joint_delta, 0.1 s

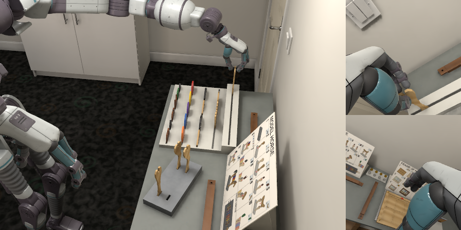R joints 79 78 -41 110 78 -86 28, 600 -478 532, 0 0 -100, 100 0 0, 119, tips 21 -14 152, 30 130 154, 6 130 155. L joints 67 55 -56 66 60 -51 19, 844 574 173, 4 0 -100, -99 -15 -4, 16, tips 21 -40 153, 34 -75 154, 9 -76 154. Torso joints 558. Base. Camera 1032 -919 1152, -24 72 -65, 95 30 -2

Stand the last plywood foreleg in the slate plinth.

Rt500500500i500500500 L495497500496498506500499t500500500i500500500m500500500 B500500500
